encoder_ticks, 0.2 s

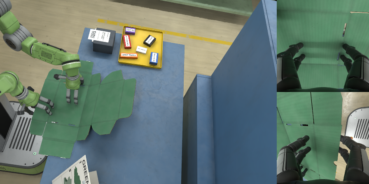R joints -55 -45 21 118 130 95 28, 278 -73 834, 44 0 -90, -90 1 -44, 72, tips 18 -44 147, 18 44 147, -18 45 147, -18 -45 147. L joints -24 -10 24 91 132 132 66, 407 55 837, 2 0 -100, -2 100 0, 106, tips 18 61 147, 18 -61 146, -18 -61 147, -18 61 147. Torso joints 774. Base. Camera 641 -627 2064, 6 52 -85, 99 11 13
1426,1537,2290,3390,3526,3133,2361,72,18,-44,147,18,44,147,-18,45,147,-18,-45,147,1780,1937,2327,3080,3545,3549,2801,106,18,61,147,18,-61,146,-18,-61,147,-18,61,147,774,0,0,2048

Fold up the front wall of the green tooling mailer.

1501,1539,2348,3406,3532,3222,2222,72,18,-44,147,18,44,147,-18,44,147,-18,-44,146,1776,1936,2312,3079,3558,3525,2819,103,18,58,148,18,-62,147,-18,-60,147,-18,60,147,773,0,0,2048
